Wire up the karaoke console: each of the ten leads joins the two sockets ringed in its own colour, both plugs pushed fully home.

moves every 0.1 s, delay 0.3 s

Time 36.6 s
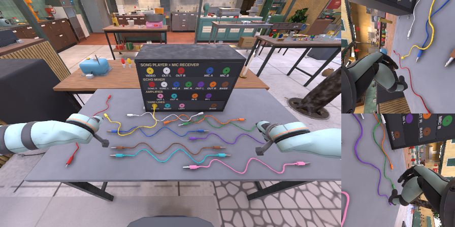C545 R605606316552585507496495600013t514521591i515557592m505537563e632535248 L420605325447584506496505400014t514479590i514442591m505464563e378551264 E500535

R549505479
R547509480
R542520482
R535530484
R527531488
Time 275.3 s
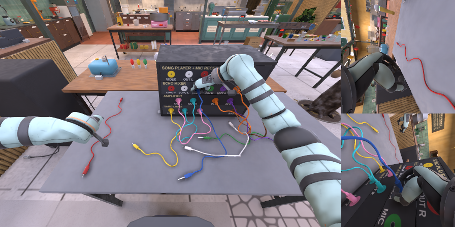C545 R536584366496590544400495502001t514529589i516547591m505538553e593576291 L421604324448585507495505400014t514479591i514442592m506463562e380541266 E500535

hold
hold
hold
Rt500509496i502490495
R500498500t500500499i500499500
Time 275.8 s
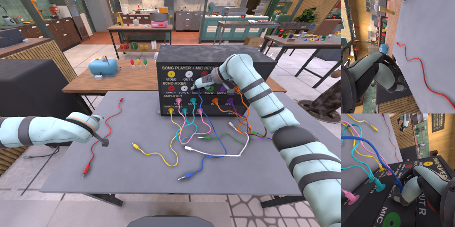C545 R537585367496590544400495502001t514529589i516547591m505538553e593575292 L421604325448585507495505400014t514479591i514442592m506463562e380541266 E500535

Rt500499500i500501500
R501498499t500499500
R501497494502500500500t500498500i500501499
R501496489505500500500t499497500i500502499
R501495485507499500500t499496501i499503499
R501495485507499500500t499496500
R501496491t500499500i500502500
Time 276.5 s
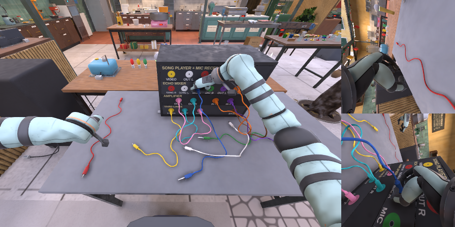C545 R537584365496589546400495502006t514526589i515550591m505538553e594576290 L421604324448585507495505400014t514479591i514442592m506463562e380541265 E500535

R501498497t501501500i500503500m500499504
Rm500500505
Rt501501501i500498501m500499509
Rt501504501i500496501m500499507
Rt501504501
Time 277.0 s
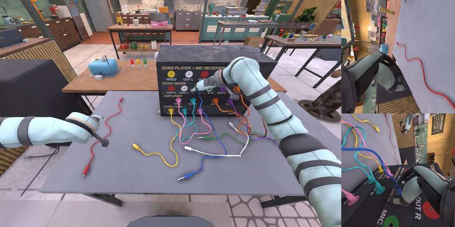C545 R537583361496585553400495501010t513523590i515554591m505538555e598579287 L421604324448585507495505400014t514479591i514442592m506463562e380541265 E500535

Rt500504500i500495500
Rt500503500
hold
Rt500502500
Rt500503500i500499500
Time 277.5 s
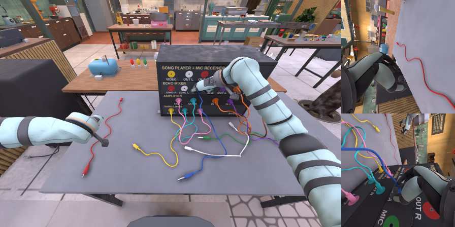C545 R537583361496585553400495501003t514527591i515549592m505536562e598579287 L421604324448585507495505400014t514479591i514442592m506463562e380541265 E500535

Rt501503498i501495498m500500499
Rt500501500i500499500m499500500
Rt501503498i501496498m500500499
Rt501508496i501493496m500500498
Rt501510494i502491494m500500497
R501499500t501508496i502493496
R501499502t500504498i501496498m500500497
R501499504t500502499i500497499
R501499505t499503499m500500497
R501500506
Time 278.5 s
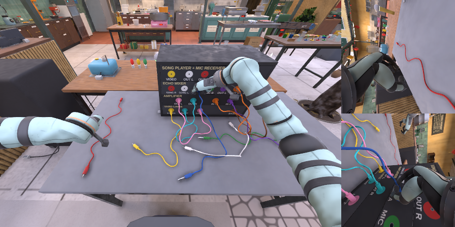C545 R537583362496585552400495501000t515531590i517546591m505536559e598579287 L421604324448585507495505400014t514479591i514442592m506463562e380541265 E500535

R502500507t499505498i500496498m500500497
R502500507t500505498i501495498
R502500508t500506498m500500498
R502501510t500508496i501492496m500501498
R502502511t500509496i501491496
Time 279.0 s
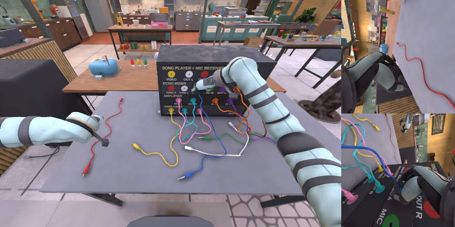C545 R537583364496585552400495501000t516531589i516547591m505537555e597579289 L421604325448585507495505400014t514479591i514442592m506463562e380541266 E500535

R503501511500501500500t500510495i501490495
R503501510t499512495i500489495
Rt498512494i499488494
hold
R503501509
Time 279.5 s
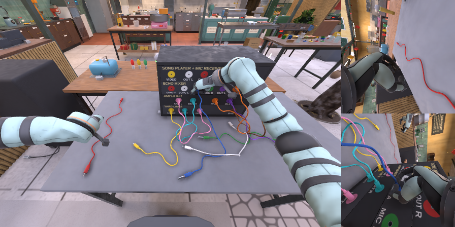C545 R537584366496585553400495501000t518532589i518546590m505538553e595579291 L421604325448585507495505400014t514479591i514442592m506463562e380542268 E500535

R502499504t499507497i500492497m500500502
R501497498t498497502i499503501m500499506
R501497498t498490502i498511501m500499506
Rt499488503i499512501
R500497498t498487503i498513502
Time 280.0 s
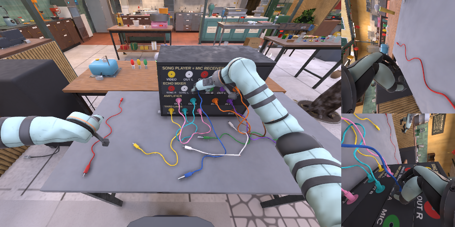C545 R537584364496585553400495501000t516532589i516546590m505537554e596579289 L421604325448585507495505400014t514479591i514442592m506463562e380542267 E500535

Rt499495500i499506501m500500504
R500496497t500499499i500501500
R501488492
R502479485500501500500t500501499i500498500
R501478474500505500500i500499500
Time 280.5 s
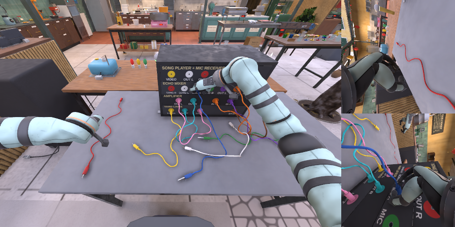C545 R537583363496585553400495501016t514519591i514560592m505536561e597579288 L421604324448585507495505400014t514479591i514442592m506463562e380541265 E500535

R500482465500510500500
R501487460500514500500
R503492459500516500500e519496487
R507498466500517501500
R512502475499518501500
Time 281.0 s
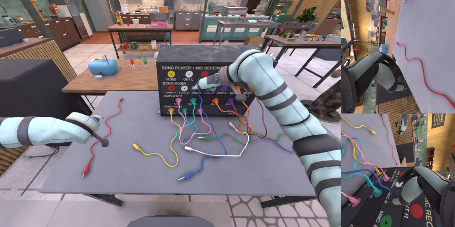C545 R537574350502585553401495512014t514521590i514558592m505536562e604575285 L421604324448585507495505400014t514479591i514442592m506463562e380541265 E500535

R517504482499518500500
R520506486499517500500
R521507488500517500500
R521506488500518500500
R522507488500518500500
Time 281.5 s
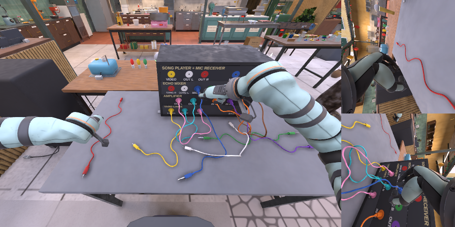C545 R544575336519585550410494544014t514521590i514558592m505536562e614572277 L421604324448585507495505400014t514479591i514442592m506463562e380541265 E500535

R522507489500518500500
R522509490499518499500
R522510491499518499500
R523512492500517500500e506501491
R524514493500517500500e506504490
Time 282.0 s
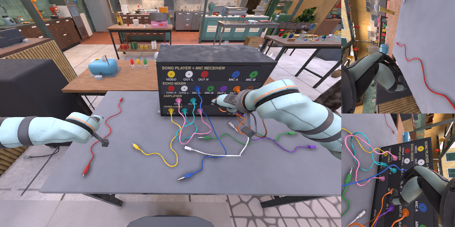C545 R556580329534585540430494572014t514521590i514558592m505536562e621569270 L421604324448585507495505400014t514479591i514442592m506463562e380541265 E500535

R525517494500518500500
R526519495500518500500
R526521496499518500500
R527521497500518499500
R527522497500518499500
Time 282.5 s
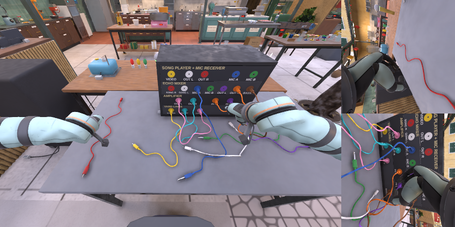C545 R570589325546585526458494591014t514521590i514558592m505536562e625568264 L421604324448585507495505400014t514479591i514442592m506463562e380541265 E500535

R526521497500517500500
R522517497500514500500
R517513497500511499500
R509506498500506499500
R503501499500502500500
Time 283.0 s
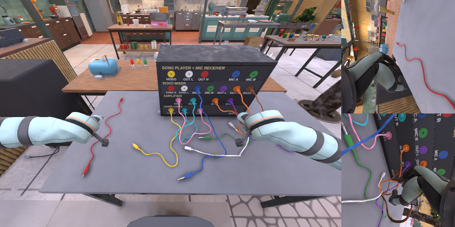C545 R584601324552585510490495599014t514521590i514558592m505536562e628571258 L421604324448585507495505400014t514479591i514442592m506463562e380541265 E500535

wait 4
R499498499
hold
hold
hold
B499497500
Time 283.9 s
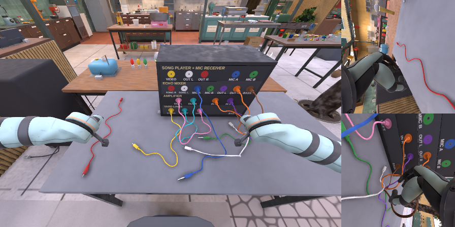C545 R588604323553585506498495600014t514521590i514558592m505536562e628572257 L421604324448585507495505400014t514479591i514442592m506463562e380541265 E500535

B498488500
R501499498 B495475499
B492463499
B490453499
B489445499
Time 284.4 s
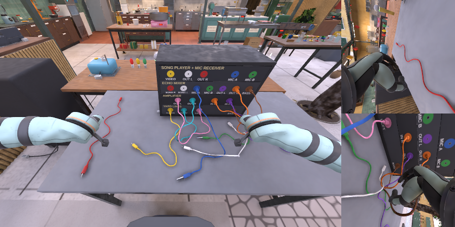C545 R589603323553584506498495600014t514521590i514558592m505536562e629572257 L422604324448585507495505400014t514479591i514442592m506463562e381541265 E500535

B488441499
B488440499
B488441499
B489446499
B491453499
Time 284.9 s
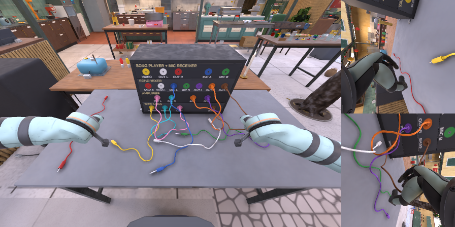C545 R588604323552585506498495600014t514521590i514558592m505536562e625572258 L421604324448585507495505400014t514479591i514442592m506463562e376541266 E500535

B493463499
Rm501499499 B495475498
Ri500496500m501498498 B497488498
Ri500493500m501496497
Ri500491500m501495496
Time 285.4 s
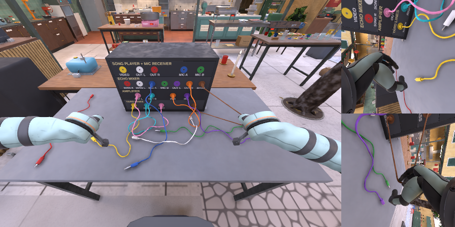C545 R586603324553585505496496600018t514521590i514562591m504540566e626572258 L421604324448585506495505400014t514479591i514442592m506463562e378541264 E500535

Ri500489500m501494495
Ri500488499m502494495
Ri501487499m502494494
Ri501486499m502494494
Rm502494494
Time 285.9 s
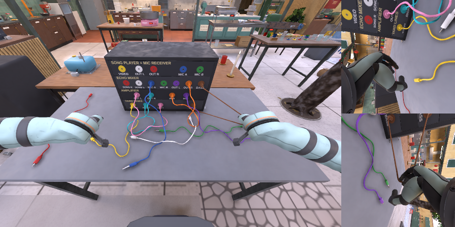C545 R587602323554584506495496600019t514521590i514564592m504541566e630572257 L422604323448585507495505400014t514479591i514442592m506463562e382541264 E500535

Ri501486498m502494494
Rm503494494
R505499496500500501500t500498500i501489498m503494494
Ri501489499m503494493
Rm503494493
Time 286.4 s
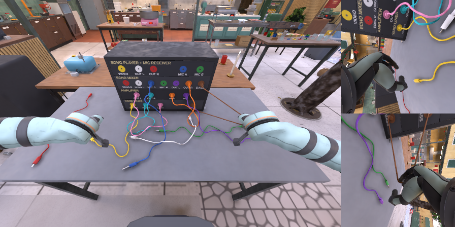C546 R587602323554584505495497600016t514521590i514561591m504539565e630572257 L422604323448585507495505400014t514479591i514442592m506463562e383541263 E500535

Ri500493500
R509501493i500494500
Ri500495501
Ri500497501m502497496
Ri500498502
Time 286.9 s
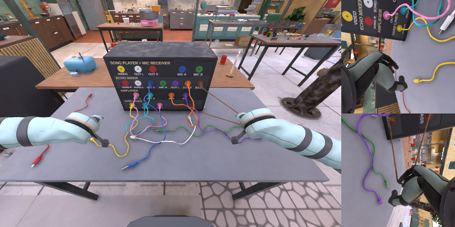C546 R585602324555583505493499600014t514519590i514556590m506535561e628572260 L422604323448585507495505400014t514479591i514442592m506463562e382541264 E500535

Rm502498496
Ri499498502
R503498497500500500500i499499502m501498497
hold
R506500495502501502500i499500502m501498497
Rm501499498
Ri499500502
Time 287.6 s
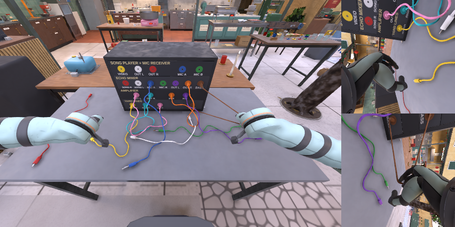C545 R584601325556583504493500600015t514519590i514558591m506535561e627573261 L422604323448585507495505400014t514479591i514442592m506463562e381541264 E500535

R506500496t500499500i499501502
R504499498501501503500t499494500i498508502
R502499500501501505500t499489502i498515504
R499498502501501506500t499485508i498524509m501499498
R497498503501501506500t500484513i500527510
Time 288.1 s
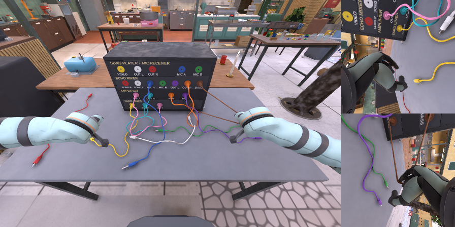C545 R584601325556583505493499600016t514519590i514559591m506536562e626573262 L421604324448585507495505400014t514479591i514442592m506463562e381541264 E500535

R496497505501500506500t501484511i501514508
R495497506501500506500i501501505m499500500
R494496506501500506500t500495502i501496502m499500501
R494496506501500506500t499499501i500497501
R494496506501500505500t499499500m500501502
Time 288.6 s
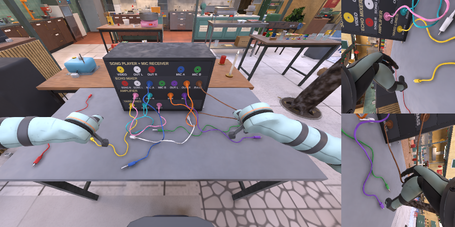C545 R581601328548587505493498600051t513499602i512590603m506535560e624573264 L421604324448585507495505400014t514479591i514442592m506463562e380541265 E500535

R494496506501500505500
R493496505500500506500m500501501
R494496505500500506500
R494497506501500505500
R494497506501500505500
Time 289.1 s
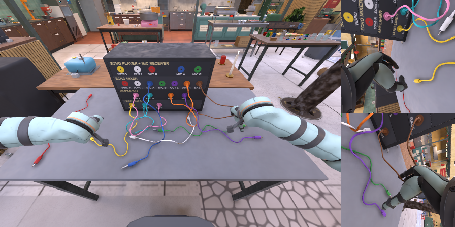C545 R577600332539592506494496600053t513494604i513583606m506536562e623574266 L421604324448585507495505400014t514479591i514442592m506463562e380541265 E500535

R494496505500500505500
R494496505500500505500
R494496506501500505500
R494496506501500505500
R494497505500499505500
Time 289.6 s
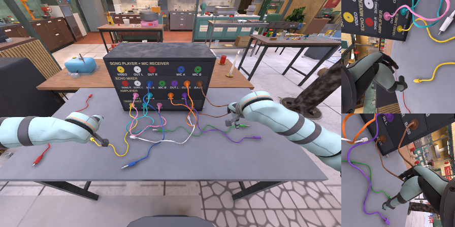C545 R574599336529595506494495600054t513493604i513583606m505536562e621575267 L421604324448585507495505400014t514479591i514442592m506463562e380541265 E500535

R495497504500500505500
R497491501
R499483497
R500478495
R500476494
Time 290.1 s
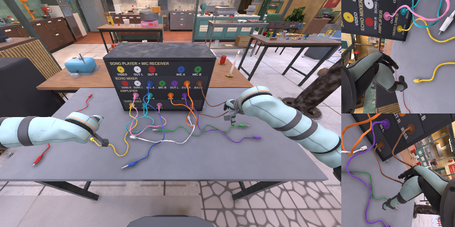C545 R570598340520598506495495600054t513493604i513583606m505536562e620576269 L421604324448585507495505400014t514479591i514442592m506463562e380541265 E500535

R500476494
R500476495
R500477495
R500479495
R500485496
